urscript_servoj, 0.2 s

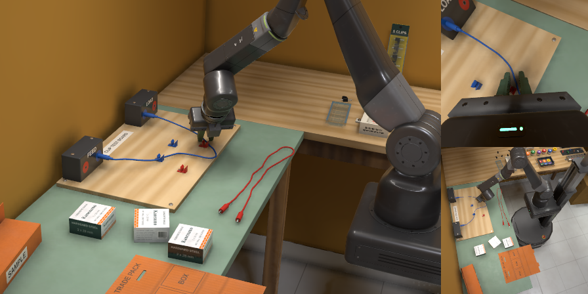R joints 9 46 87 128 -33 89, 605 -145 830, 32 -49 -81, -83 -56 0, 18. Torso joints 414. Base. Camera 19 1468 1662, 28 -85 -45, -94 -34 5
servoj([0.1598, 0.7975, 1.5129, 2.2268, -0.5716, 1.5469])
rq_move(212)
set_torso([0.414])
set_base([0.000, 0.000, 0.0000])

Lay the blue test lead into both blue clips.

servoj([0.1589, 0.8024, 1.5117, 2.2212, -0.5690, 1.5536])
set_base([0.000, 0.000, -0.0002])
